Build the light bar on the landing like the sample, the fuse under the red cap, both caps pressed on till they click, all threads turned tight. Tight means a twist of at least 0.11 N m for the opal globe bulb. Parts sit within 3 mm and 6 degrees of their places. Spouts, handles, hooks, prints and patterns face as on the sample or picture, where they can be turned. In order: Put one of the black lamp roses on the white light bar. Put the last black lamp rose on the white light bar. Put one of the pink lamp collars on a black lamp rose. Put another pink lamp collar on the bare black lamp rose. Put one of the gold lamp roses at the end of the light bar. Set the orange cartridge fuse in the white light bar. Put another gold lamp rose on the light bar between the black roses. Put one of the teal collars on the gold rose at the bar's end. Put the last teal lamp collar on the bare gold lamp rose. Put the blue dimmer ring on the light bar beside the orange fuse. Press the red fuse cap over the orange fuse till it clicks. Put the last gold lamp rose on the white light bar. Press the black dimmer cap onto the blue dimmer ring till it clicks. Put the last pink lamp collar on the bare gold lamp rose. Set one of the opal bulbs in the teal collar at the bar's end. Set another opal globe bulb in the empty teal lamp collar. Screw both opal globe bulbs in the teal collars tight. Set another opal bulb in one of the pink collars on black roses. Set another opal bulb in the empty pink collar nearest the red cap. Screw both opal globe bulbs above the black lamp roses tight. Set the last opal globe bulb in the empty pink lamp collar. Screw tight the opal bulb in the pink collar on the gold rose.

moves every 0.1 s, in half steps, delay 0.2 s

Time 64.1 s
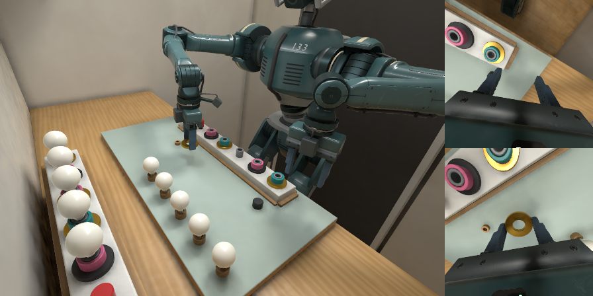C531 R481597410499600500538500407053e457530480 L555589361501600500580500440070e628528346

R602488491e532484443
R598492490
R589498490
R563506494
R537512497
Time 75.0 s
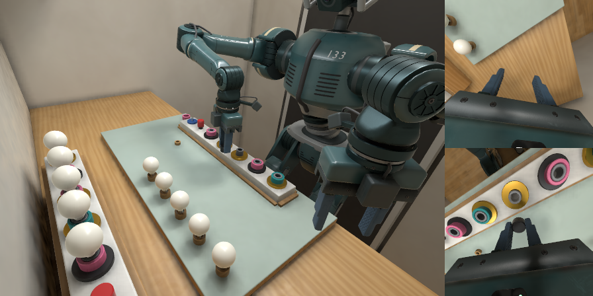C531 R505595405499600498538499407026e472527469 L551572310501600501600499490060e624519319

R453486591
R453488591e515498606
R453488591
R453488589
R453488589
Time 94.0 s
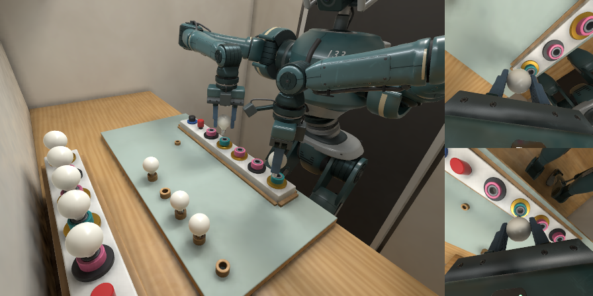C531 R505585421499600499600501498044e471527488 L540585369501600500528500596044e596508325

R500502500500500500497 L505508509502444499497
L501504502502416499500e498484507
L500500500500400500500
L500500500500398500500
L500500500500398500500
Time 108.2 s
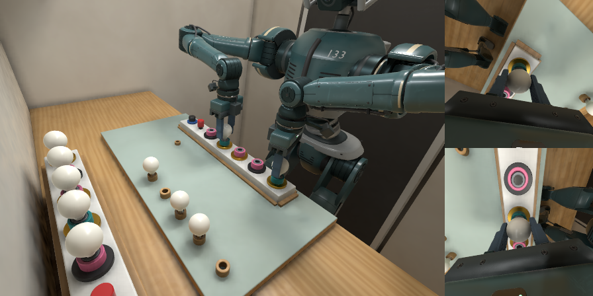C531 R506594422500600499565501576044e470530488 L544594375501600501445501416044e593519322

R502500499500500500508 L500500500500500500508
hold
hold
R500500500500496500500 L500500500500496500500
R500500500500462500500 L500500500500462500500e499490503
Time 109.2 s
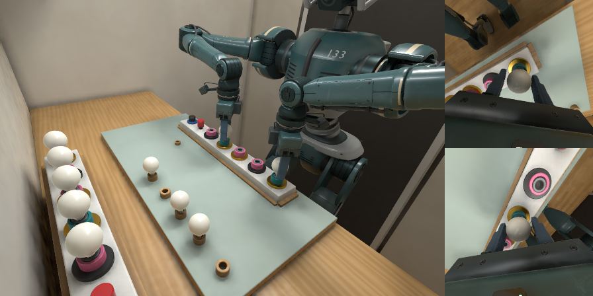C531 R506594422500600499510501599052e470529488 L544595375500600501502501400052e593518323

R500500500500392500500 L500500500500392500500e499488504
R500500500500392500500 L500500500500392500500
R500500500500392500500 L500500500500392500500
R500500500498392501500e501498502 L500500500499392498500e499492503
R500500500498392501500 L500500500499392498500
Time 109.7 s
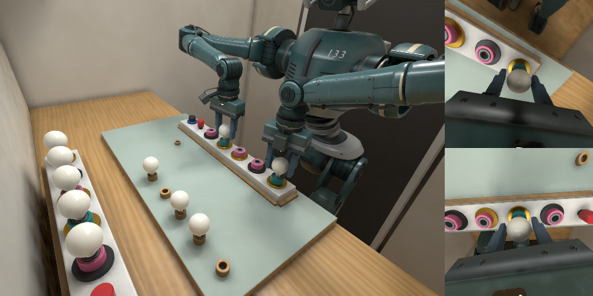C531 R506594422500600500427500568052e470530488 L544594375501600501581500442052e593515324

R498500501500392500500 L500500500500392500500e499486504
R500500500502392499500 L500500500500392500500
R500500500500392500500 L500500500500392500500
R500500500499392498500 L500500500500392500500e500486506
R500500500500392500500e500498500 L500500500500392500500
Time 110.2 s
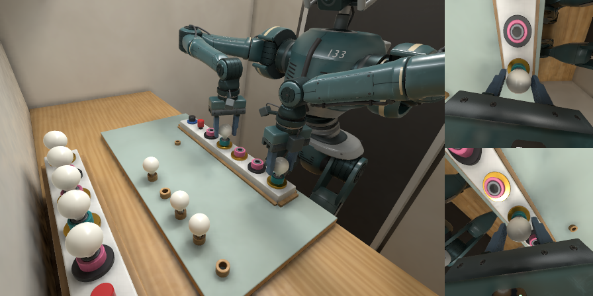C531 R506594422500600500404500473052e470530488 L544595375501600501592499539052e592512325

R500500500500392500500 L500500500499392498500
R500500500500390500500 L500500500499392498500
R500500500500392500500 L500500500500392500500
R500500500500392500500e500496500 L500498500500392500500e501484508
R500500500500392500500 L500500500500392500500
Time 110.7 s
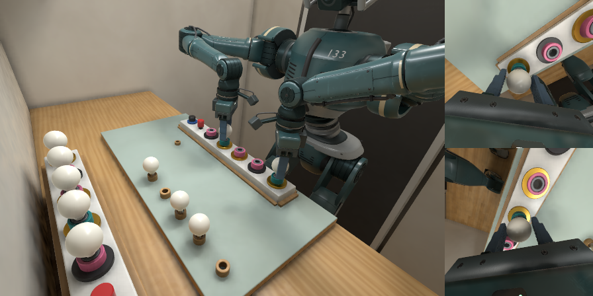C531 R506594422500600500484500401052e470531488 L544595375501600501504499600052e591509326

R500500500500396500500 L500500500500394500500
R500500500500428500500 L500500500500428500500
L500500500500472500500
hold
R500500500500500500489 L500500500500500500489
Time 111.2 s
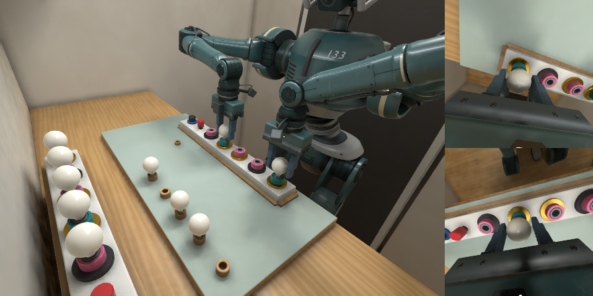C531 R506594422500600499562500421052e470531488 L544594375500600501429500570052e592506328

hold
hold
hold
R500500500500504500500 L500500500500504500500
R500500500500536500497 L500500500500538500497e498498501
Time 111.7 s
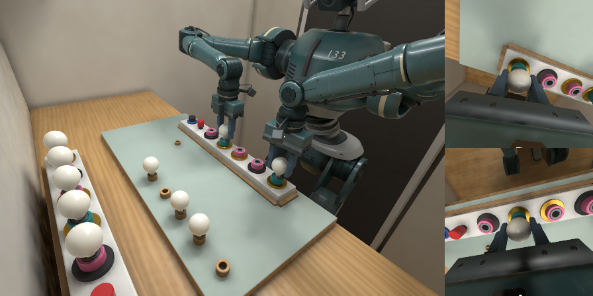C531 R506594422499600499562500422044e470531488 L544594375500600501428500570044e592506328

R500500500500580500497 L500500500500580500497
R500500500500604500497e500494500 L500500500500602500500
R500500500500608500497 L500500500500608500500
R500500500500608500497 L500500500500610500500
R500500500500608500497 L500500500501608502500e503510495
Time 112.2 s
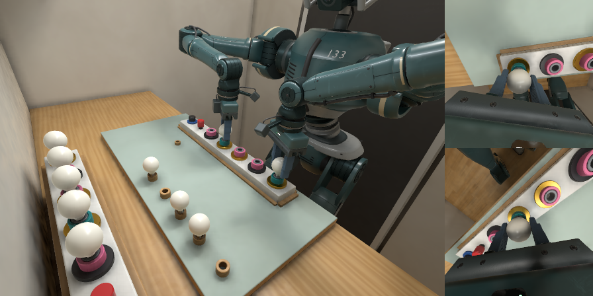C531 R506594422500600499507499400044e470531488 L544595375501600501481499598044e592507327

R500500500500608500497 L500500500501608502500
R500500500500608500497e500496500 L500500500501608502500
R500500500500608500497 L500500500500608500500
R500500500500608500500 L500500500500608500500
R500500500500610500500e501496502 L500500500501608502500e501508497
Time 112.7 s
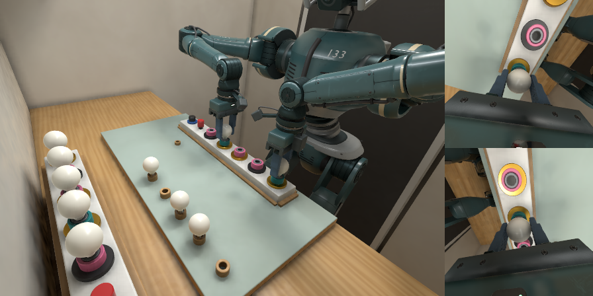C531 R506594422500600500418500442044e470531488 L544595375501600501574499567044e592511325

R500500500500610500500 L500500500501608502500
R501500502500608500500 L500500500501608502500
R501500502500608500500 L500500500501610502500
R501500502500608500500e500496500 L500500500501610502500e500506500
R501500502500608500500 L500500500499608503500
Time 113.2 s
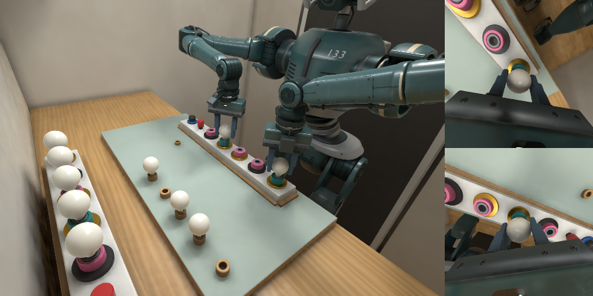C531 R506594422500600499408500540044e470530488 L544595375501600501596499472044e592515324

R500500500502608499500 L500500500501608502500
R500500500502608499500e499500498 L500500500501608502500
R500500500500608500500 L500500500501608502500
R500500500500608500500e500496500 L500500500501608502500e502506499
R500500500500608500500 L500500500502608499500
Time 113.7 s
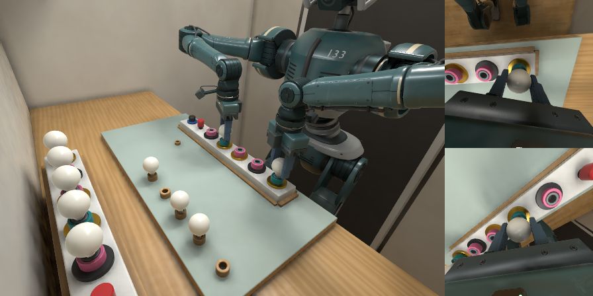C531 R506595422500600500487500599044e470530488 L544595375501600500525500403044e593517323

R500500500500606500500 L500500500500606500500
R500500500500572500500 L500500500500572500500
R500500500500528500500 L500500500500528500500
R500500500500506500497
R500500500500500500497
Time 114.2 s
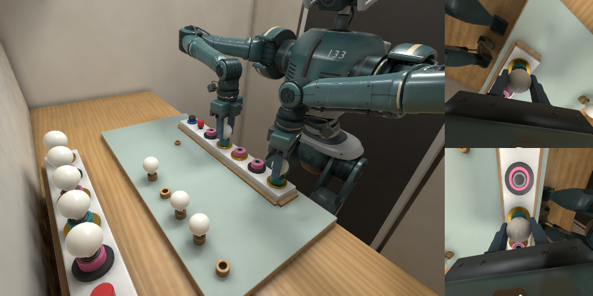C531 R506595422500600499564501577044e470530488 L544595375501600501446501416044e593519322

R500500500500500500497
hold
hold
R500500500500500500508 L500500500500500500510
L500500500500500500508
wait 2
R500500500500482500500 L500500500500482500500e499492503
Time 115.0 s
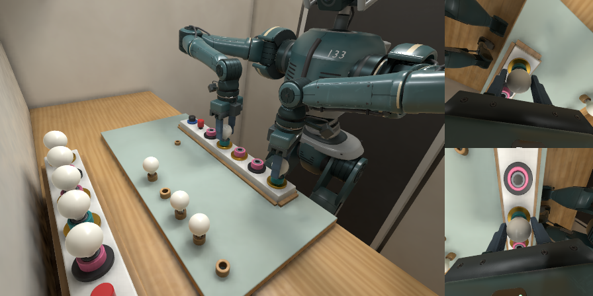C531 R506595422500600499565501576052e470530488 L544595375501600501445501416052e593519322

R500500500500440500500e501494497 L500500500500442500500
R500500500500406500500 L500500500500408500500
R502500499500394500500 L500500500502394499500e501492502
R500500500500392500500 L500500500502392499500
R500500500500392500500 L500500500499390498500
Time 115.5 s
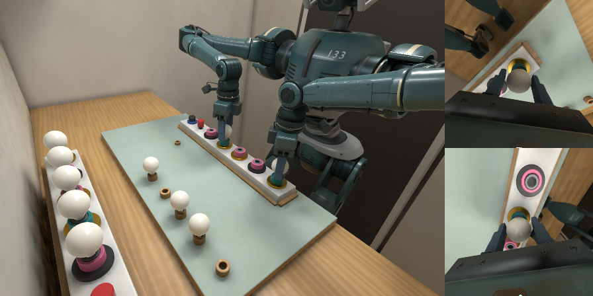C531 R506595422500600499539501592052e470530488 L544595375501600500472501404052e593518323

R500500500500392500500 L500500500499392498500e499490503
R500500500500392500500 L500500500500392500500
R500500500500392500500e499496503 L500500500500392500500
R500500500500392500500 L500500500500392500500
R500500500500392500500 L500500500500392500500e499486504
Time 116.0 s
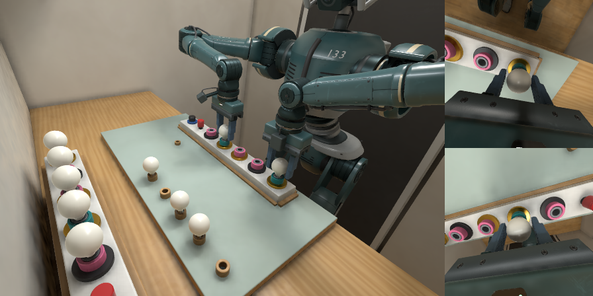C531 R506595422500600500434500575052e470531488 L544595375501600501575500434052e593516324

R500500500500392500500 L501500502499392498500
R500500500499392498500 L500498500499392498500
R500500500499392498500e501496502 L500500500500392500500e499490504
R500500500498392501500 L500500500500392500500
R500500500498392501500 L500500500500392500500
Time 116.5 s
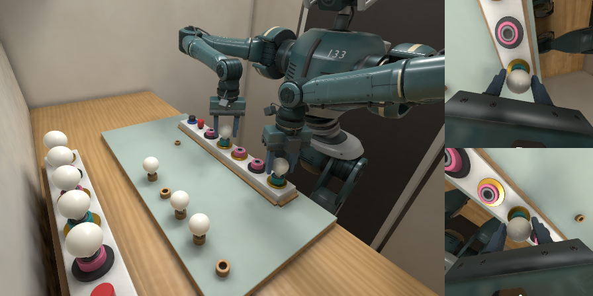C531 R506595422500600500402500482052e470531488 L544595375501600501596499530052e592513325

R500500500500392500500 L500500500500392500500e499486504
R500500500500392500500 L500500500500392500500
R500500500500392500500 L500500500500392500500
R500500500500392500500e500496500 L500500500499392498500e496486508
R500500500500392500500 L500500500499394498500
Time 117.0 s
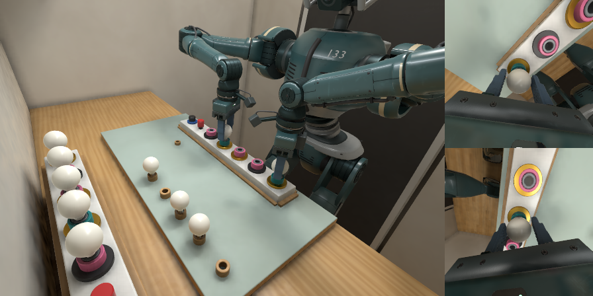C531 R506595422500600499464499407052e470531488 L544595375500600501524499597052e592510326

R500500500500392500500 L500500500500394500500e498484507
R500500500500408500500 L500500500500408500500
R500500500500450500500 L500500500500450500500
hold
hold
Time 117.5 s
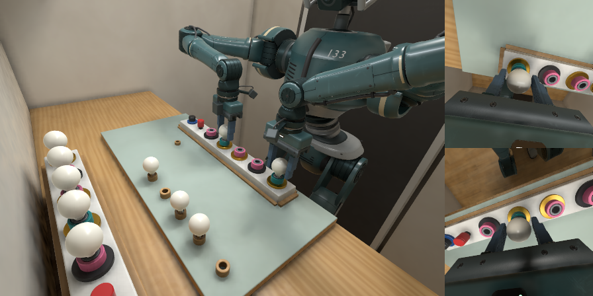C531 R506595422500600499557499418052e470531488 L544595375501600501433500575052e591506328

R500500500500502500489 L500500500500500500489
hold
R500500500500500500500
hold
R500500500500516500500 L500500500500518500500
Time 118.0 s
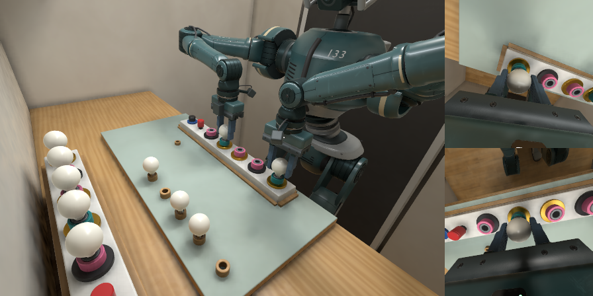C531 R506595422500600499562500422044e470531488 L544595375501600501429500570044e591506328

R500500500500558500496 L500500500500560500497
R500500500500594500500e499496498 L500500500500594500497e503510495
R500500500500608500500 L500500500500606500497
R500500500500608500500 L500500500501608502500
R500500500500608500500 L500500500501608502500e503510495
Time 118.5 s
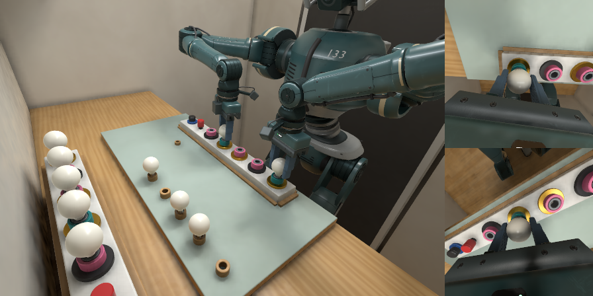C531 R506595422500600499527499404044e470531488 L544595375501600501462500592044e591508327

R500500500500608500500 L500500500500608500500
R500500500502608499500e501496496 L500500500500608500500
R500500500502608499500 L500500500500608500500
R500500500500608500500 L500500500501608502500
R501500502500608500500e501498502 L500500500501608502500e503508497
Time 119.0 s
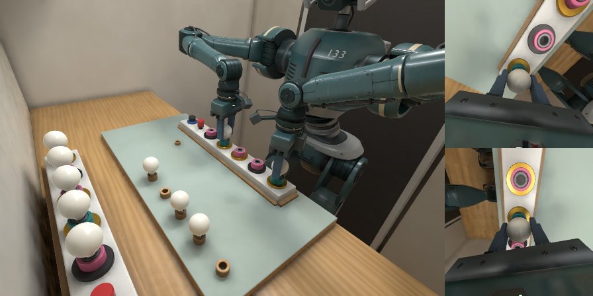C531 R506595422500600499432499427044e470531488 L544595375501600501559499581044e592511325

R501500502500608500500 L500500500500608500500
R501500502500608500500 L500500500500608500500
R501500502500610500500e500498500 L500500500501608502500e501508497
R501500502500608500500 L500500500501608502500
R501500502500608500500 L500500500501608502500
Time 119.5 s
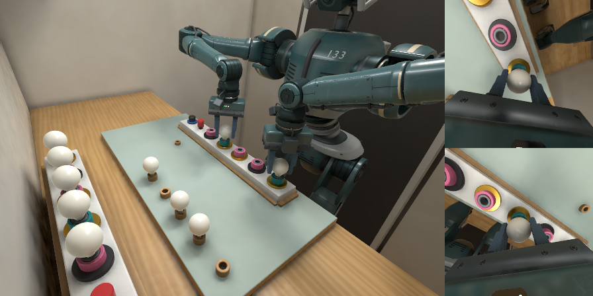C531 R506595422500600499402500520044e470531488 L544595375501600501600499492044e592515324

R501500502500608500500e501498497 L500500500501610502500
R501500502500608500500 L500500500501610502500
R502500499500608500500 L500500500501608502500e502504499
R502500499499608498500 L501500502501608502500
R502500499499608498500e499496504 L501500502501608502500
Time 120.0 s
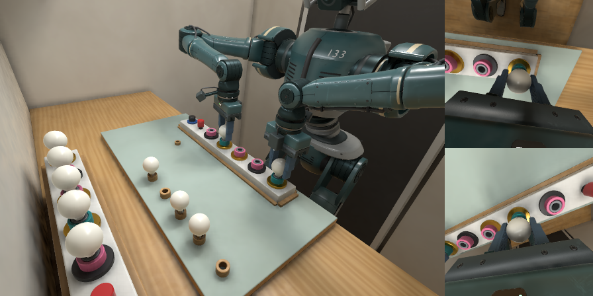C531 R506595422499600499467500594044e470530488 L544595375501600501544500410044e592517323

R502500499500608500500 L501500502502608499500
R502500499500592500500 L500500500500592500500
R502500499500552500500 L500500500500550500500
R500500500 L500500500500516500505
hold
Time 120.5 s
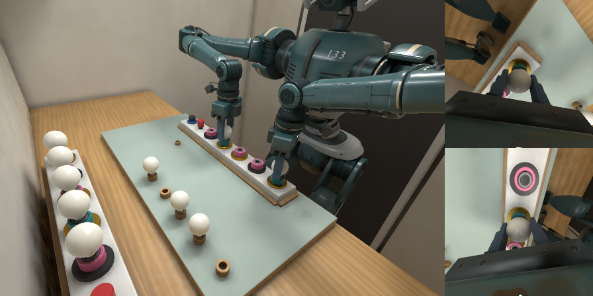C531 R506595422500600499558501581044e470531488 L544595375501600501451501413045e593519323

hold
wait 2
R499500503500502500510 L500500500500502500510
hold
R500500500
hold
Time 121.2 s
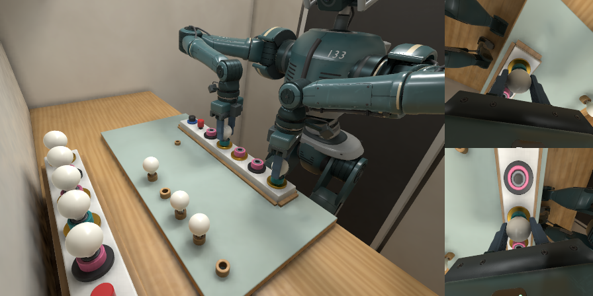C531 R506595422500600499564501577048e470531488 L544595375501600501446501416046e593519323

R500500500500484500500 L500500500500484500500e499492503
R500500500500442500500 L500500500500442500500
R500500500500406500500e500496500 L501500502500406500500
R500500500500392500500 L500500500500394500500
R500500500500392500500 L500500500500392500500e499490503
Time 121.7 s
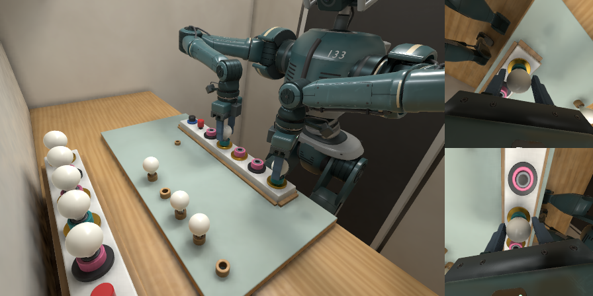C531 R506595422500600499556501583054e470531488 L544595375501600501454501411054e593519323

R500500500500392500500 L500500500501392497500
R500500500500392500500 L500500500501392497500e499490503
R500500500500392500500 L500500500500390500500
R500500500500392500500 L500500500500390500500
R500500500500392500500e500496500 L500500500500392500500e499490504
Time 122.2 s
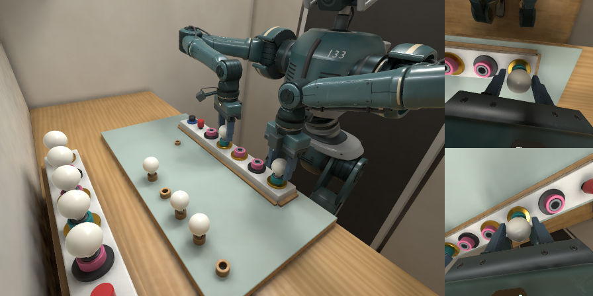C531 R506595422500600500451500587054e470531488 L544596375501600501559500419054e592517323

R500500500500392500500 L500500500500392500500
R500498500500392500500 L500500500500394500500
R500500500499390498500 L500494500499408498500e499490503
R500500500499392498500 L500482500500450500500
R500500500500392500500e499496503 L500464500
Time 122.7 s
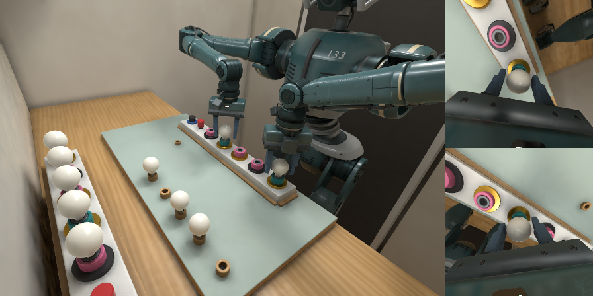C531 R506595422500600500400500503054e470531488 L544596375500600501600500509054e592515324

R500500500500392500500 L497442497e520468504
R500500500500392500500 L485434486500498500500
R500500500500392500500 L457454463499490498500
R500496500500410500500 L434480444499482498505
R499484498500452500500 L425498436500478500500
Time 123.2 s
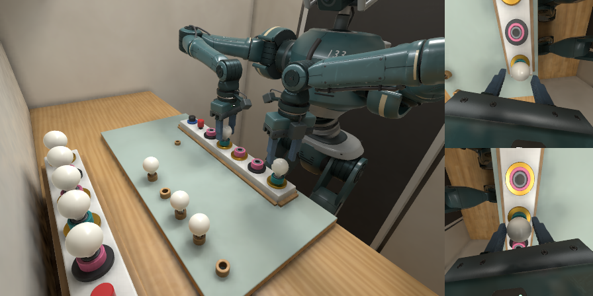C531 R506595422500600500437500422054e470530488 L543586375500600501595500531054e596508325

R497464499 L424506434498474501500
R497440497500498500500 L426512433498472501500e463512510
R484434488500496500500 L424514434498470501500e460512513
R456452466500490500500 L425516436498470501500e456520514
R431478449500486500505 L425516436498470501500e453522517
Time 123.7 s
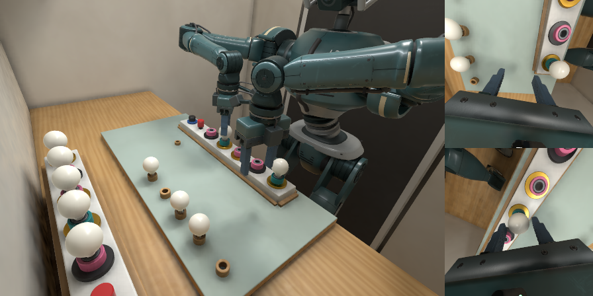C531 R506587422500600500485500401054e471527488 L523582357501600501586499551059e589511327

R422496439500480500500 L424516434499470503500e448524521
R422506439500476500500 L427518435499470503500e447530523
R422512439500476500500 L433522442500472500500e444534528
R420516440500474500500 L443524453500474500500
R420516440498472501500 L463524470498478501500
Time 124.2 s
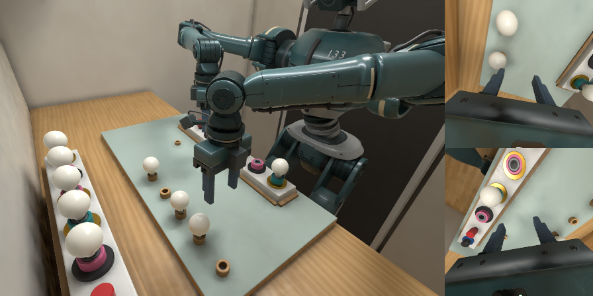C531 R489581409500600500501500400059e471526482 L503587339501600501568499574059e576517332

R422516439499472503500 L481520485498484501500
R422516439499474503500 L492510494499492503500
R424518440499474503500
R428520445499476503500
R441524454500478500500
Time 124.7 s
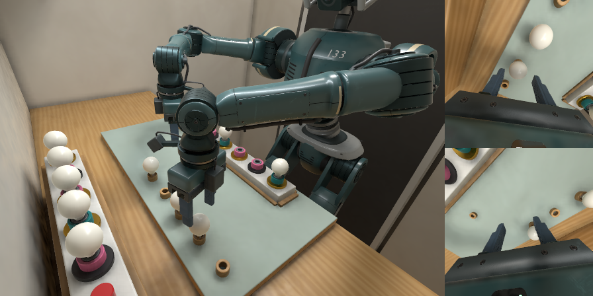C531 R467585392501600500526500403059e472530467 L494592332501600501554499584059e567524337

R461524470500480500500
R480520483499484503500
hold
hold
hold
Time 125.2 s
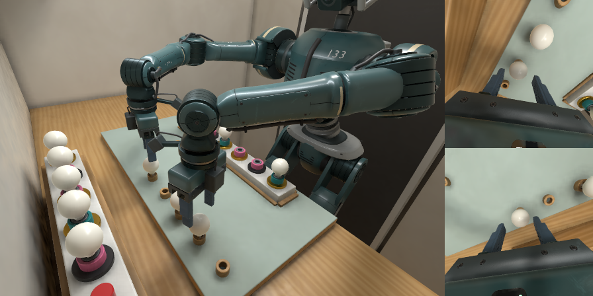C531 R454590382501600500544500410059e476534454 L494592332500600501554499584059e567523336

R501510497 L501508497499500498500
R503520497 L503520495
R503534497 L501534497
R502542499 L501542497
R500542500 L500542500
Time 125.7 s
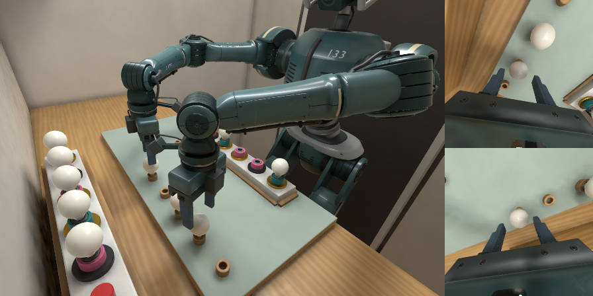C531 R454592382500600499545500410059e476535454 L494594332501600501554499584059e567525337

R500534500 L500534500
R500522500 L500522500
R500514500 L500514500
L500506500
R500502500 L500502500
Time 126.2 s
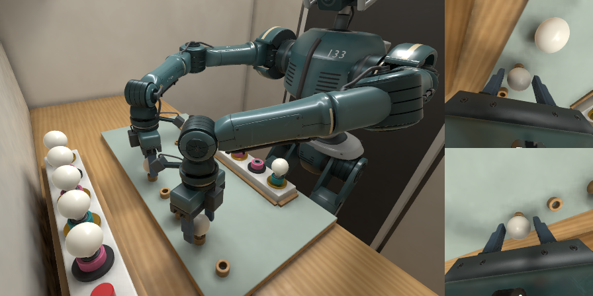C531 R454602381500600500545500410059e477539453 L494603331501600501554499584059e566530336

R500500500500498500482 L500500500500500500482
hold
R500500500500500500500
hold
R500498500 L500498500
